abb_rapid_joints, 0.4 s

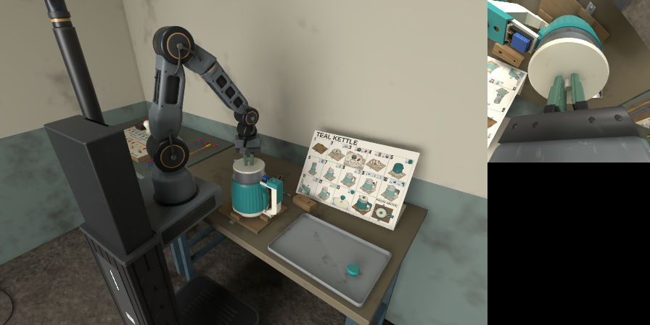R joints 22 8 137 1 35 118, 340 -109 238, 0 1 -100, -63 77 0, 12. Torso joints 590. Base. Camera -402 -687 736, 68 56 -47, 61 -79 -6
MoveAbsJ [21.6,7.6,137.1,1.0,35.3,118.3], vmax, fine, tool0;
g_MoveTo 12.4;
Set_torso [589.9];
Set_base [0.0,0.0,0.0];

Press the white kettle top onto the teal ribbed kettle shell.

MoveAbsJ [21.7,9.8,137.3,1.3,33.1,118.0], vmax, fine, tool0;
g_MoveTo 0.0;
Set_torso [589.0];
